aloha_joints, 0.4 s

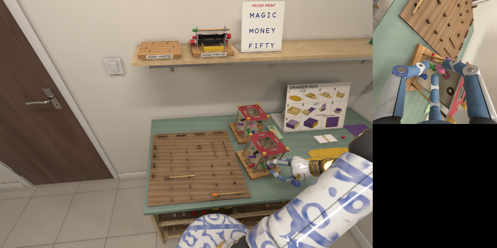R joints 60 37 0 107 49 67 -108, 403 -247 930, 47 57 -68, 80 6 60, 29, tips 0 -21 147, 23 13 147, -18 10 147. Torso joints 533. Base. Head -2 43. Camera 23 148 1563, 73 -2 -68, -3 -100 0
[1.043, 0.644, -0.005, 1.869, 0.849, 1.170, -1.885, 0.21, 0.000, -0.021, 0.147, 0.023, 0.013, 0.147, -0.018, 0.010, 0.147, 0.533, 0.000, 0.000, 0.000, -0.029, 0.754]

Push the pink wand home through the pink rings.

[1.207, 0.571, 0.041, 2.146, 1.092, 1.078, -2.216, 0.19, 0.000, -0.021, 0.147, 0.018, 0.011, 0.147, -0.018, 0.010, 0.147, 0.533, 0.000, 0.000, 0.000, -0.030, 0.753]
